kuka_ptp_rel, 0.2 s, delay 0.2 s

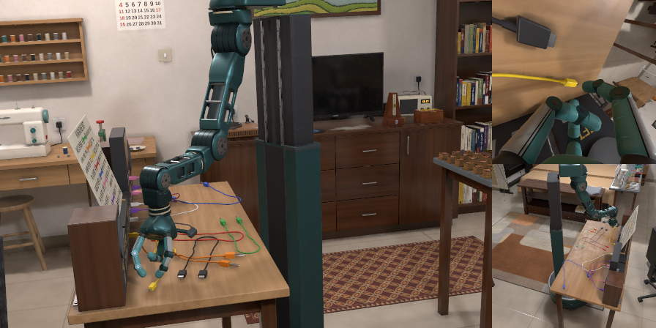R joints -27 22 67 -2 -94 -18, 502 235 39, 41 40 -82, 59 57 57, 35, tips 0 29 107, 21 12 152, -20 12 152. Torso joints 767. Base. Camera 1009 1493 628, -53 -82 -23, -83 55 -5

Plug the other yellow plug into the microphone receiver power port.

PTP_REL {A1 0.04, A2 -0.31, A3 0.73, A4 0.04, A5 -0.34, A6 -0.05}
GRIP(34.6)
